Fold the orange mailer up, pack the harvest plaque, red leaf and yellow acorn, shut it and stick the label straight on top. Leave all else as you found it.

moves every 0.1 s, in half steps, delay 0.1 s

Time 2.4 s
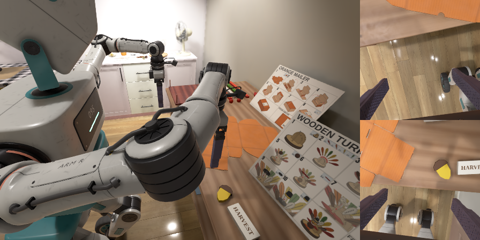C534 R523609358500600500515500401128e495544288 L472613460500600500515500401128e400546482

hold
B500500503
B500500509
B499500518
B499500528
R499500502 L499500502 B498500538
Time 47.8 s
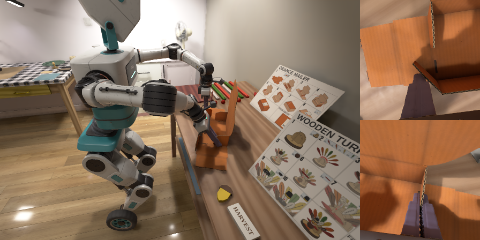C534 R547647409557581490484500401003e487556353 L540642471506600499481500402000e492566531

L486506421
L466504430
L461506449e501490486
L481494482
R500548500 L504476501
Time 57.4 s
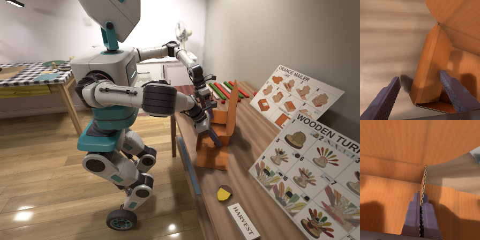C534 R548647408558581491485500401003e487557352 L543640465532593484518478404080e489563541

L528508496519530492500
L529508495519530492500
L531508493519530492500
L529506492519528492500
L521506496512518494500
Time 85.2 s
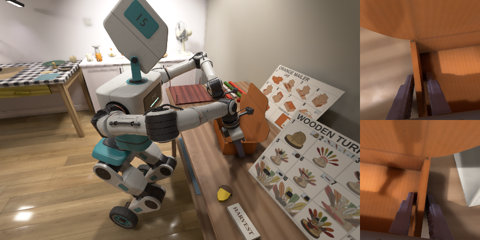C534 R570647395538592501504500400025e487572346 L569647450540592501504500400025e531575523

R499462502 L497466500
R496432499 L493438502500498503500
R494412495499498502500 L489418504
R489412484500502503500 L488416516501500506500
R480434464502512504500 L487428540499500507500
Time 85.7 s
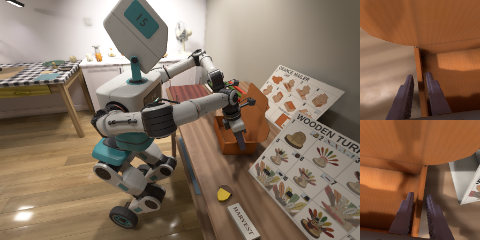C534 R568632394538593501505499400025e484566346 L567633451539592501504500400025e528569524

R470466441502524507500 L487446566501500508500
R460492424504530508500e461488465 L488470584501500508500
R453506410504532508500 L490486591500498510500
R450510408503534510500 L489494593500498510500
R446510410501536508500 L489494585500500510500e464516566
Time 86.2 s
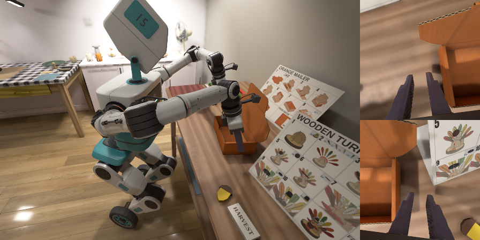C534 R558626375532595496480502402025e473564336 L564622471531595501505499400025e520571543

R443510413501536506500 L491496574501500508500e468512551
R442510415501534506500 L492496552501500506500
R441510416499534507500 L496500525
R443510423498534506500e452502470
R452508435499528504500e459502478
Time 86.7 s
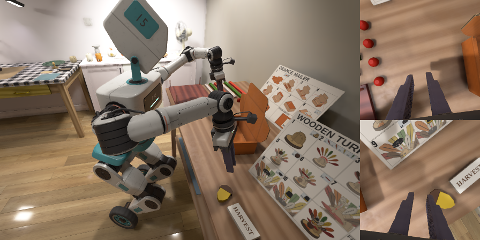C534 R543629352524596487449501414025e459566325 L562622485526597500505499400025e515573552

R464506455499520504500
R482504478
hold
hold
hold
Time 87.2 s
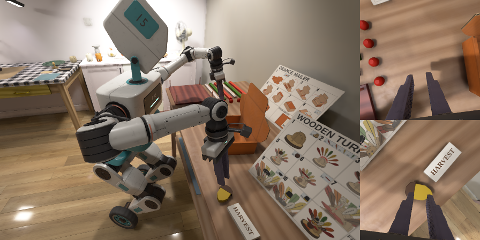C534 R537630344520597484439500421025e455566323 L562622485526597501505500400025e515573551

hold
L500498500
L499496502
L496494502
hold
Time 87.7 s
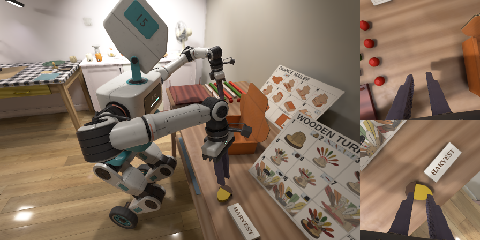C534 R537630344520597484439499420025e455566323 L561621485526597501505500400025e514573551

R499500502
hold
R500498500
R500498500500500500540
R500500500500500500540
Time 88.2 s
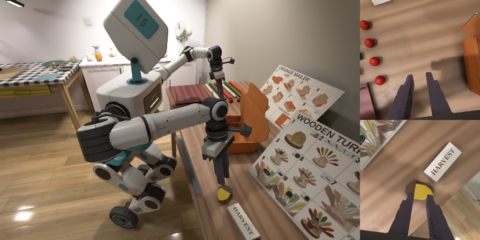C534 R537629344520597484439499420025e455566323 L561621485526597501505500400025e514573551

R500500500500500500540
R500500500500500500540
R500500500500500500540
R500500500500500500540
R500500500500500500540
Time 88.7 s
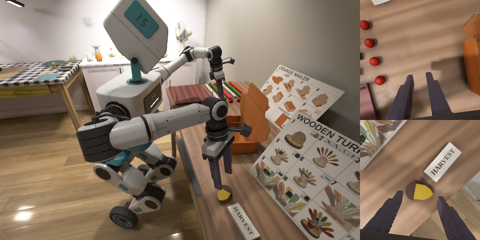C534 R537629344520597484439499420090e455566323 L561621485526597501505500400025e514573551

hold
hold
hold
R501508498
R505530496
R509548495500500497500
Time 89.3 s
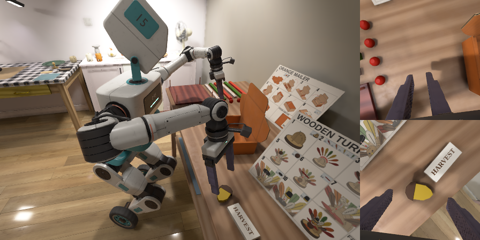C534 R537632344520597484439499420108e455567323 L561621485526597501505500400025e514573551

R511556493500498497500
R509554492
R506544495
R503532500
R500526500
